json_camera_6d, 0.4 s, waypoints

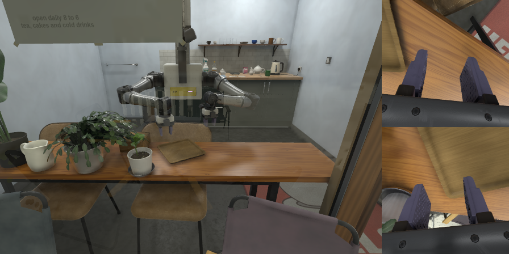R -148 32 1127, 1 92 38, 93 -14 33, 46. L 124 -22 1265, 1 92 39, 93 -15 33, 46. Base. Camera 601, -1 -93 -38
{"right": {"position": [-0.148, 0.032, 1.127], "rotation": [-0.358, -0.353, 0.864, 0.934, -0.144, 0.328], "gripper": 0.046}, "left": {"position": [0.124, -0.022, 1.265], "rotation": [-0.358, -0.357, 0.863, 0.934, -0.146, 0.327], "gripper": 0.046}, "base": [0.000, 0.000, 0.000]}

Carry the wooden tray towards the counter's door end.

{"right": {"position": [-0.170, 0.077, 1.135], "rotation": [-0.458, -0.336, 0.823, 0.889, -0.182, 0.421], "gripper": 0.046}, "left": {"position": [0.036, 0.035, 1.237], "rotation": [-0.454, -0.338, 0.824, 0.891, -0.178, 0.418], "gripper": 0.046}, "base": [0.000, 0.000, 0.000]}
